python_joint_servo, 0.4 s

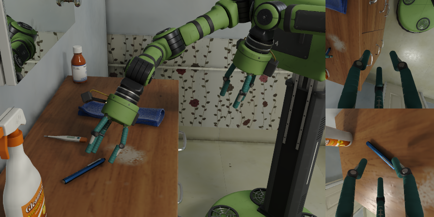R joints 68 18 -64 60 41 -60 -116, 736 -119 887, 65 8 -76, -27 -91 -32, 61. L joints 111 35 -98 119 -79 71 -17, 410 35 998, 12 -24 -96, -98 16 -16, 49. Torso joints 687. Camera 1161 557 1429, -61 -64 -47, -74 68 3
right.servo_j([1.191, 0.311, -1.112, 1.051, 0.714, -1.053, -2.025])
right.gripper.move(0.061)
left.servo_j([1.929, 0.606, -1.716, 2.074, -1.370, 1.233, -0.296])
left.gripper.move(0.049)
torso.move(0.687)

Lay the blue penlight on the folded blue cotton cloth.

right.servo_j([1.264, 0.140, -1.086, 0.620, 0.755, -0.823, -2.205])
left.servo_j([1.930, 0.606, -1.715, 2.076, -1.370, 1.233, -0.295])
